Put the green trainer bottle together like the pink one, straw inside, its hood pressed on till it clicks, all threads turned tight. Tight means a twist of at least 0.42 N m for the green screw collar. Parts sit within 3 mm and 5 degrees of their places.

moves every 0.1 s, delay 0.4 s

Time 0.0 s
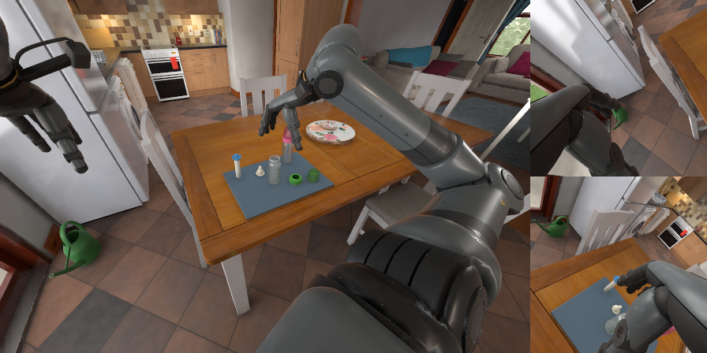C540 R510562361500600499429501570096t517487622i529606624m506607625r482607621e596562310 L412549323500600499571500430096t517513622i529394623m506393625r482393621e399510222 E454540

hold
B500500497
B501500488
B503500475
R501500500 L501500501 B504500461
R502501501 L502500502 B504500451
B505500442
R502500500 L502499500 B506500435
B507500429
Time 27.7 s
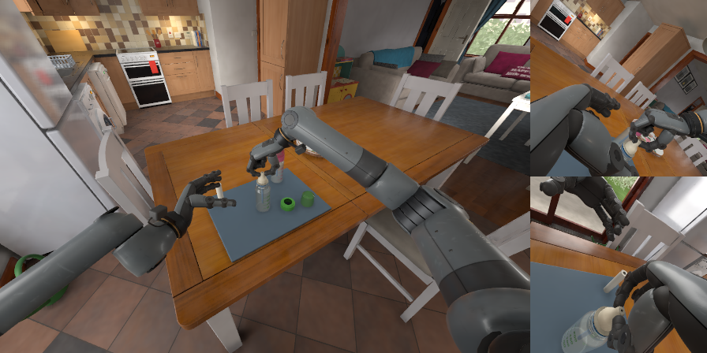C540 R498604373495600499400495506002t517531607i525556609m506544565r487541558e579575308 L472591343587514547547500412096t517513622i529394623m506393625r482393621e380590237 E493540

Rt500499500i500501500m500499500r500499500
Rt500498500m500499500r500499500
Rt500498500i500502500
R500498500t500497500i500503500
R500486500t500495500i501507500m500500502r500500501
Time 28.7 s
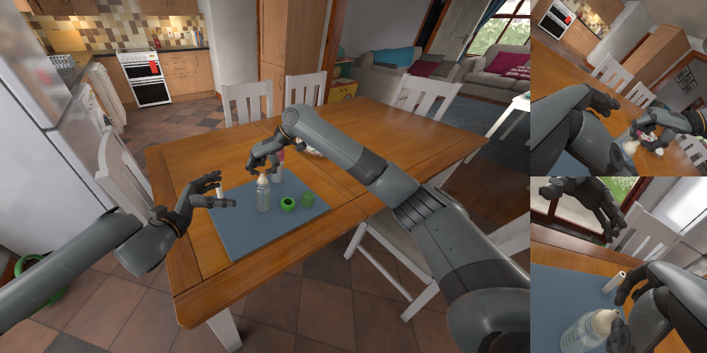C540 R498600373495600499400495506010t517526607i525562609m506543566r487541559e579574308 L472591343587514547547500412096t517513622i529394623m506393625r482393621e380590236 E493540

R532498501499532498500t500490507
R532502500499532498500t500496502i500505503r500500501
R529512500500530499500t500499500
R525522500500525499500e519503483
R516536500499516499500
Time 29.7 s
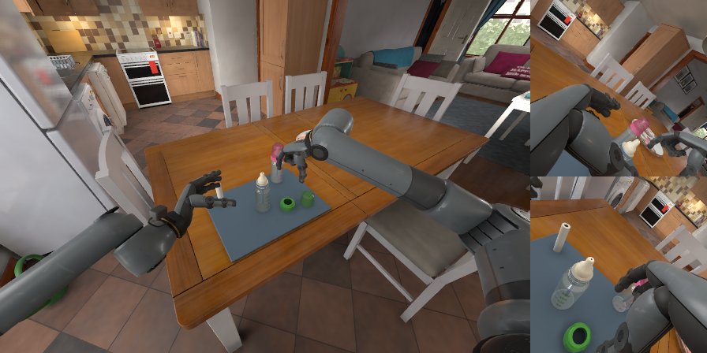C540 R523603373500600500439500579052t516500623i528593625m506544575r487540567e602573294 L472591343587514547547500412096t517513622i529394623m506393625r482393621e380590237 E493540

R499517500
hold
hold
hold
R501499500
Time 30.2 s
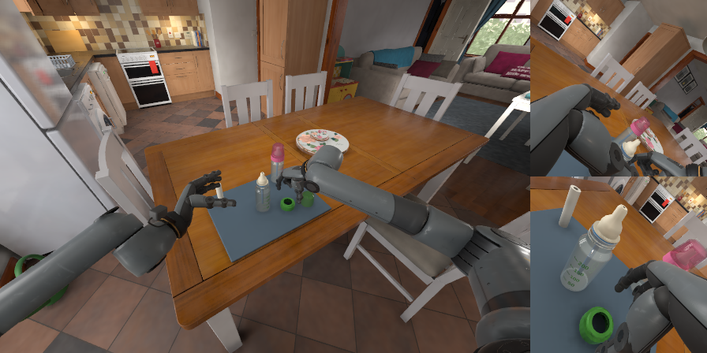C540 R523626373499600500440500580052t516500623i528593625m506544575r487540567e601583290 L472591343587514547547500412096t517513622i529394623m506393625r482393621e380590237 E493540

hold
R501499500
hold
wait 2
Ri500501500m500500501
Rt500497500i500504500m500501511
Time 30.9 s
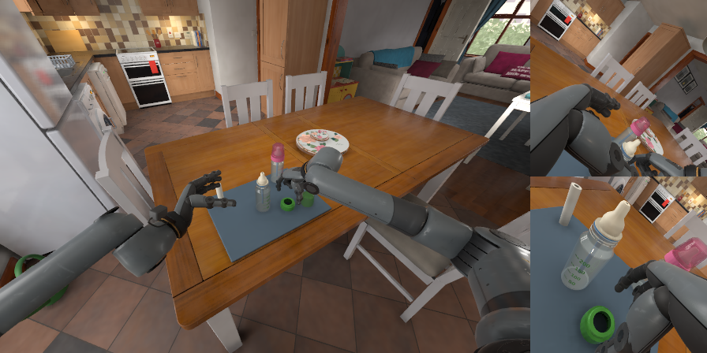C540 R523626373499600500440500580052t516500623i528593625m506544575r487540567e601583289 L472591343587514547547500412096t517513622i529394623m506393625r482393621e380590236 E493540

Rt500493500i501509500m500512532
Rt501489499i501509500m500540546
Rt501491499i501508499m500559537
Rm500547517
Rt500498499i500503499m500528502
Rm500511499
hold
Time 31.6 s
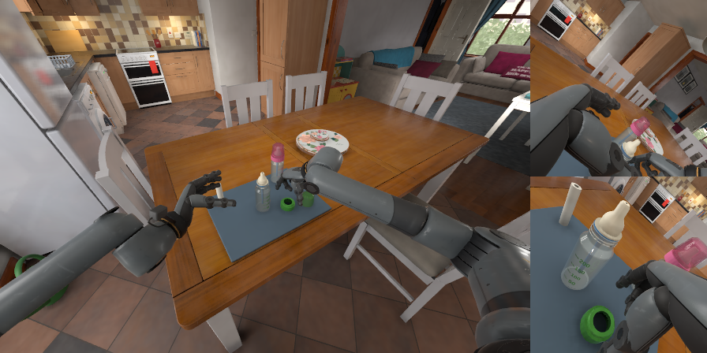C540 R524626373499600500440500580077t517491623i529603625m506566616r487540567e601583289 L472591343587514547547500412096t517513622i529394623m506393625r482393621e380590237 E493540

Rm500502500
hold
hold
hold
hold
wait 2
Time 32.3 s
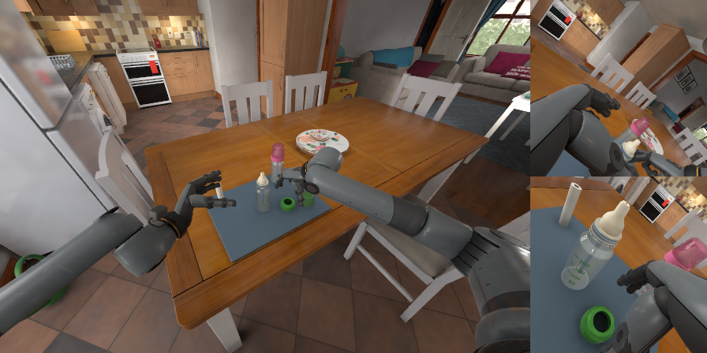C540 R523626373499600500440500580096t517487622i529607623m506607624r487540567e601583289 L472591343587514547547500412096t517513622i529394623m506393625r482393621e380590237 E493540

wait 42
R500504500t500510502i500497501m500496500
R499509499t500512502i499491501m500490500
R499514499i499489501m500487500
R500515500t500507500i499488500m500487500
R500515499t500505500i500495500m500495500
R499513499t500505500i500495500m500495500
R500511500t500508500i500496500m500496500r500500499
R500509500t500502500i500497500m500498500r500501500
R500507500r500501500
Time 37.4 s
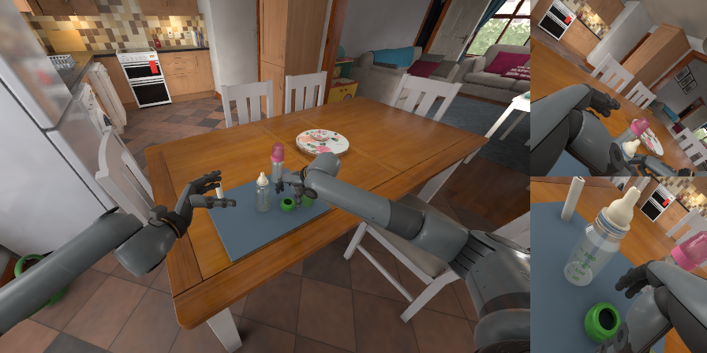C540 R523631373499600500440500580078t517499624i528595625m506594624r487540567e600585289 L472591343587514547547500412096t517513622i529394623m506393625r482393621e380590237 E493540

R500506500r500500501
hold
hold
hold
hold
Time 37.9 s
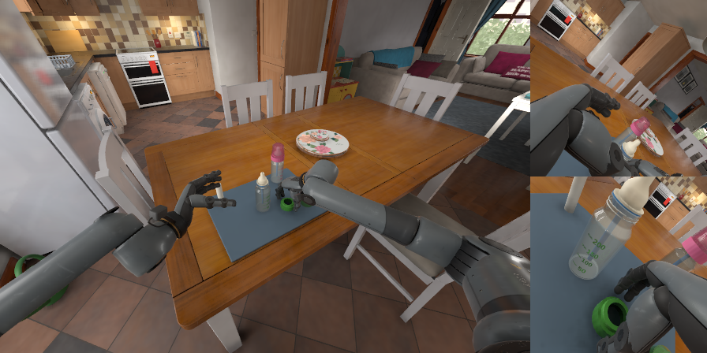C540 R523637373499600500440500580067t517506623i527589625m506589624r487541567e600588288 L472591343587514547547500412096t517513622i529394623m506393625r482393621e380590236 E493540

hold
R499500500
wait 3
R500500499t500506500i499494500m500495500
hold
Rm500495500
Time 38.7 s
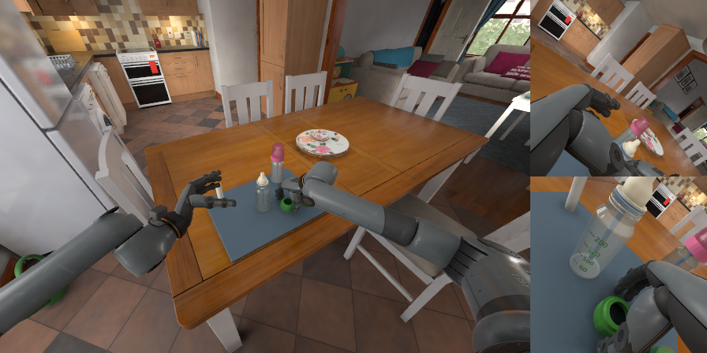C540 R523638373499600500440500580068t517505623i527589625m506590624r487540567e599588288 L472591343587514547547500412096t517513622i529394623m506393625r482393621e380590237 E493540

R500500500t500505500i500495500m500495500
Rt500504500i500495500m500495500
Rt500504500i500495500m500495500
Rt500504500i500499500m500495500
Rt500499500m500495500
Rt500503500i500498500m500499500r500500499
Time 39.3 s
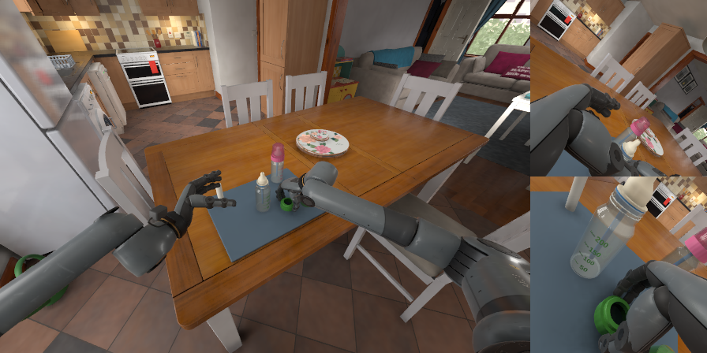C540 R523638373499600500440500580054t517512623i527582625m506583624r487540567e599588288 L472591343587514547547500412096t517513622i529394623m506393625r482393621e380590237 E493540

Rt500513499i499493500m500496499r500500497
Rt501523497i499489499m500492498
Rt502525495i499489498m500489497r500500497
R500493500t502525495i499487498m500487497r500500497 L502505504
R500480500i499486498r500500497 L506514513e513521506
R500465500r500500497 L510523522e524535510
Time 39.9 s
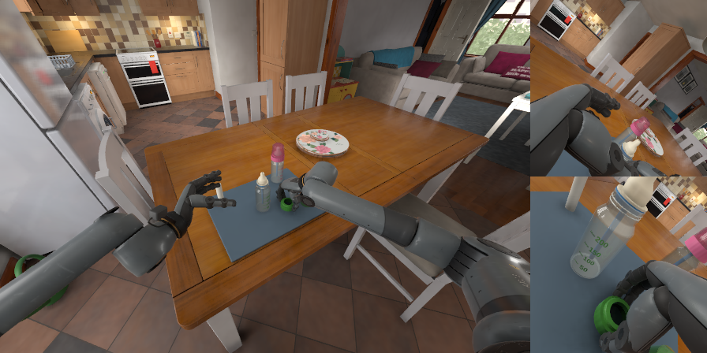C540 R523638373499600500440500580049t517514624i526579625m506579625r487540565e599588288 L472591343587514547547500412096t517513622i529394623m506393625r482393621e380590237 E493540

R501454500r500500497e506478508 L514532529e531539513
R499447500500498500500 L516536532e535536516
R496445500500495500500t503524495r500501497 L517537533e536531517
R491449499499487499500 L515534529e532523516
R485453499500477499500 L511526523e524515513
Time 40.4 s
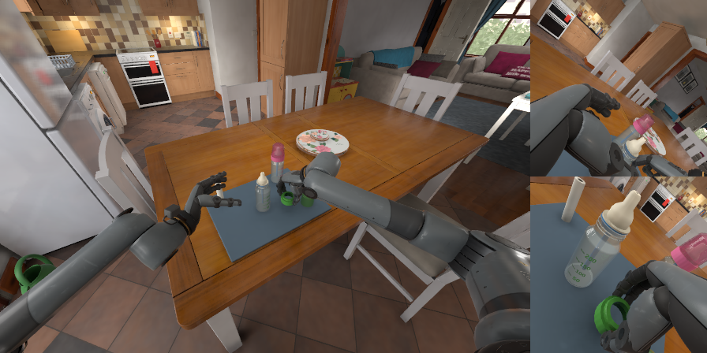C540 R523627373499600500440499580047t516515624i526579625m506578624r487540561e601585289 L475598350587514546547500412096t517513622i529394623m506393625r482393621e385598239 E493540

R480459499500471500500r500501499 L506517514
R478466498500468500500 L502507506
R478470498500467500500
R478472498500467500500
R478475498500468500500
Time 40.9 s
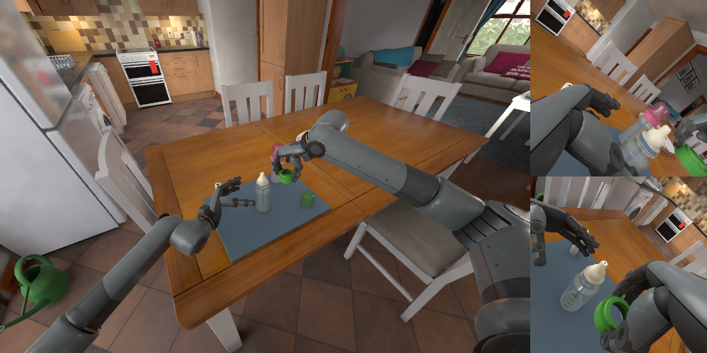C540 R518600373500600500422500562047t517515623i526579625m506578624r487541558e600572295 L483616364588514546546500411096t517513622i529394623m506393625r482393621e402612248 E493540

R480478499500469500500
R483484499500474500500
R487492499500481500500
R491503499500486500500
R492514499500488500500
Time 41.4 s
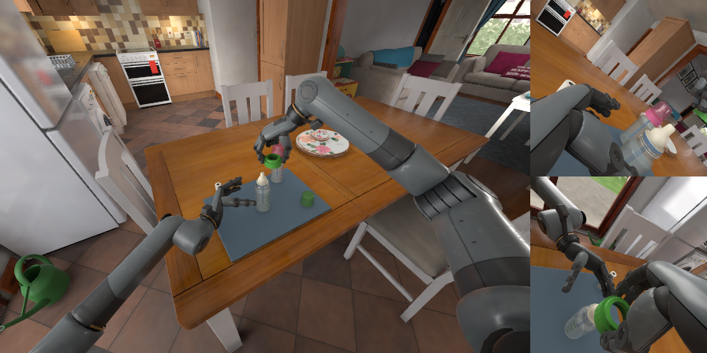C540 R506584372500600500400500506047t517515623i526579625m506578624r487542557e586565307 L484616365587514546547500412096t517513622i529394623m506393625r482393621e404613249 E493540

R494522500500491500500
R497526500
R499522500500499499500
R500510499
hold
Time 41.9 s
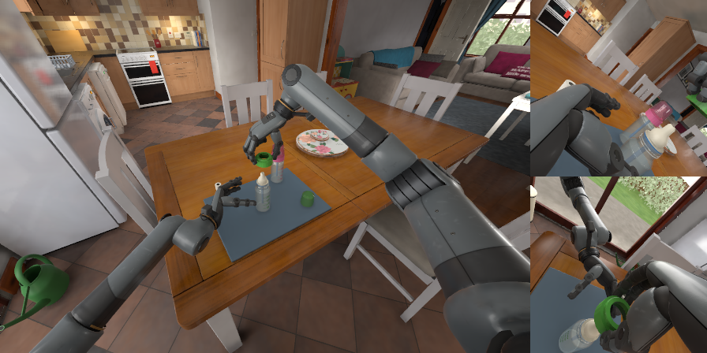C540 R500585371499600500404499473047t517515623i526579625m506578624r487542557e573562313 L484616365587514546547500412096t517513622i529394623m506393625r482393621e404613249 E493540

hold
hold
R500508502 L507507503t500495501i499505501m500506500r501506500
R499516503 L513515506t500489502i499511501m500511500r501511500e519512502
R499518502 L517519508i499508501m500512500r501512500e526515502
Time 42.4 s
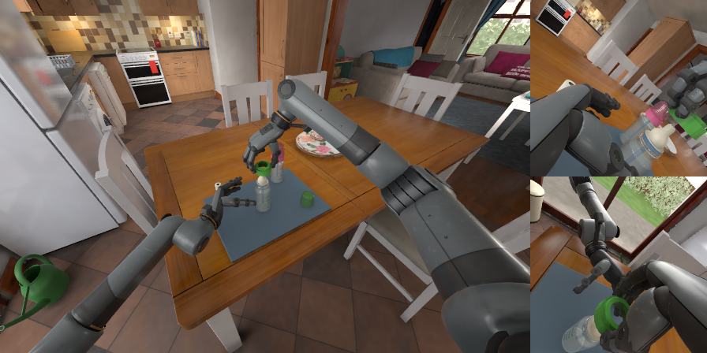C540 R499592371500600500404500471047t517515623i526579625m506578624r487542557e572566313 L484616365587514546547500412096t517513622i529394623m506393625r482393621e404613249 E493540

R500516501 L519518509t500493500i500505500m500505500r500505500
R500515500 L519514508t500495500i500503500r500503500
R500514499 L517510508t500478501i499513501m500505500
R500508499 L515507508500499500500t500495500i500503500m500502500e522507504
L513504507t500504500i500498500e521507503
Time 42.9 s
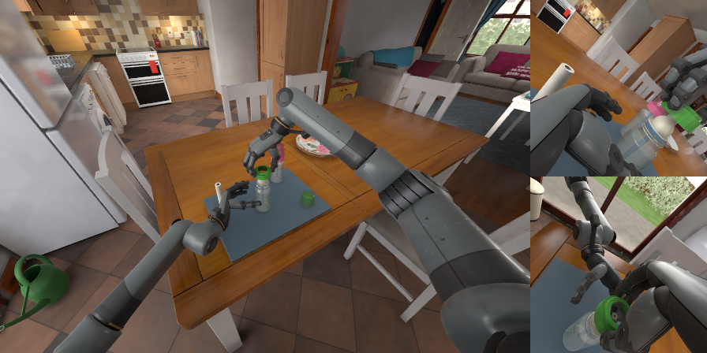C540 R499598372500600500404500472047t517515623i526579625m506578624r487542557e571568312 L489623368588515546547500411082t517503624i528404625m506404625r483404621e410616250 E493540

R500500500 L507502504t500512499e512504501
hold
hold
Lt500501500
Lt500498500i500501500m500503500r500503500
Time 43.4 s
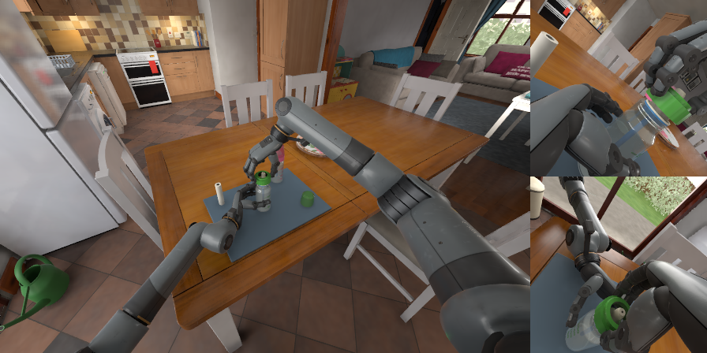C540 R499603372500600500404500472047t517515623i526579625m506578624r487542557e571570312 L498627372587514546547500412072t517496624i528408625m506407625r483406621e421620253 E493540

R501502500 L502500500t500496500i500503500m500505500r500505500
R501504500 L503500500m500505500r500505500
R501505500 Lt500496500i500503500m500505500r500505500
R500506500 Lt500496500i500503500m500505500r500505500
R500508499 Lt500496500i500503500m500505500r500505500
R500508499 Lt500496500i500503500m500505500r500505500
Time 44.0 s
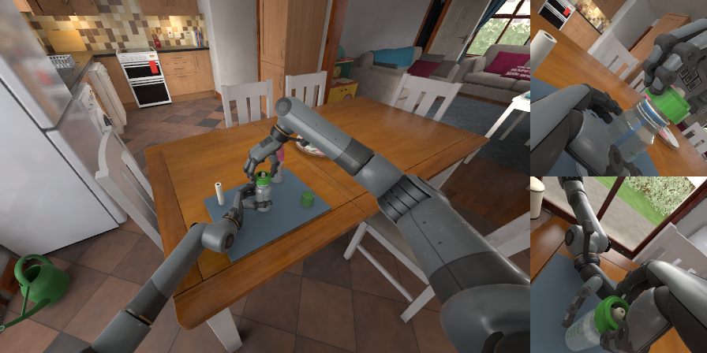C540 R499603372500600500404500472047t517515623i526579625m506578624r487542557e572571312 L498627372587514547547500412075t517499624i528407625m506409625r483408621e422620253 E493540

R500506500 Lt500496500i500503500m500505500r500505500
Lt500496500i500503500m500505500r500505500
Lt500496500i500504500m500505500r500505500
Lt500496500i500504500m500501500r500505500
Lt500496500i500504500m500499500r500499500
